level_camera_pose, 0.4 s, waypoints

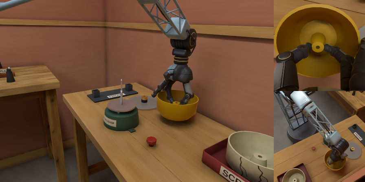R 189 331 783, 0 100 -1, -65 0 76, 29, tips 0 -31 176, 30 114 166, 0 21 177, -30 107 170. Camera 420, 1 34 94, 100 -3 0
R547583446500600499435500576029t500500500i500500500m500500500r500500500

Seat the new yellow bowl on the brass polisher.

R536560444500600499435500576014t500527489i500493505m500470486r500493504
